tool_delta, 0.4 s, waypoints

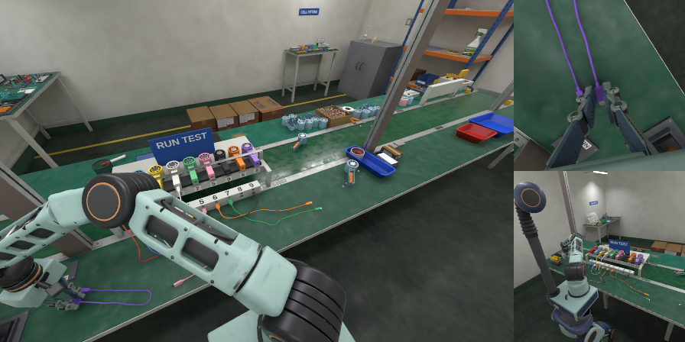R -558 683 167, 0 100 -1, -1 -1 -100, 15. Base. Camera 718, 0 67 74, 100 0 0

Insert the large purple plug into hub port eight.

R556497419500499517492 B500500500
